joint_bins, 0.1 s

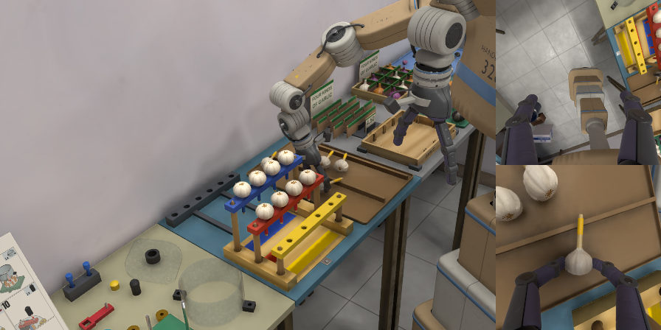R joints 62 41 -97 49 -71 11 3, 324 -418 28, -26 15 -95, -7 98 17, 34, tips 0 -25 146, 0 26 146. L joints 133 0 -116 80 -73 46 -102, 399 92 430, 0 0 -100, 0 -100 0, 126, tips 0 75 146, 0 -74 147. Torso joints 634. Base. Camera 989 771 994, -29 -79 -54, -91 40 -8

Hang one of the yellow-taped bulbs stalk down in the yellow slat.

130 132 131 136 125 125 131 39 128 128 128 128 128 128 128 128 128 128 128 128 128 255 128 128 128 128 128 128 128 128 128 128
